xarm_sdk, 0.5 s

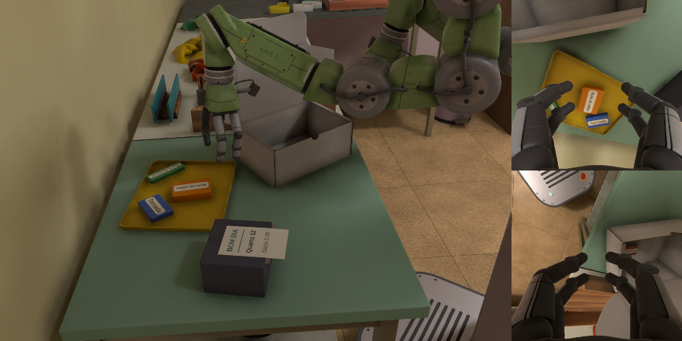R 315 1 143, 27 10 -96, 36 91 20, 25, tips 18 -20 146, 18 21 147, -18 21 147, -18 -21 146. L 498 349 114, -1 11 -99, -86 50 7, 70, tips 18 43 147, 18 -43 146, -18 -43 146, -18 43 146. Base. Camera -114 999 615, 52 -66 -54, -80 -60 -5
right.set_servo_cartesian([315.1, 1.3, 142.6, 168.4, 11.9, 155.9])
right.set_gripper_position(169)
right.move_thumb(18.3, -20.5, 146.3)
right.move_index(18.4, 20.6, 146.5)
right.move_middle(-18.4, 20.6, 146.7)
right.move_ring(-18.4, -20.8, 146.4)
left.set_servo_cartesian([498.2, 349.1, 113.7, 176.2, 5.3, -120.7])
left.set_gripper_position(472)
left.move_thumb(18.4, 43.1, 146.5)
left.move_index(18.4, -43.0, 146.3)
left.move_middle(-18.4, -42.7, 146.3)
left.move_ring(-18.4, 42.6, 146.3)
base.move(0.0, 0.0, 0.0)

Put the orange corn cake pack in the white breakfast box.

right.set_servo_cartesian([314.9, 1.9, 142.4, 168.4, 11.8, 155.8])
right.set_gripper_position(166)
right.move_thumb(18.3, -20.6, 146.2)
right.move_index(18.4, 20.4, 146.8)
right.move_middle(-18.4, 20.7, 146.7)
right.move_ring(-18.4, -20.4, 146.3)
left.set_servo_cartesian([546.5, 411.5, 69.9, 180.1, 0.1, -133.7])
left.set_gripper_position(475)
left.move_thumb(18.4, 42.9, 146.5)
left.move_index(18.4, -42.4, 146.3)
left.move_middle(-18.4, -43.0, 146.4)
left.move_ring(-18.4, 42.8, 146.3)
base.move(0.0, -0.1, 0.0)
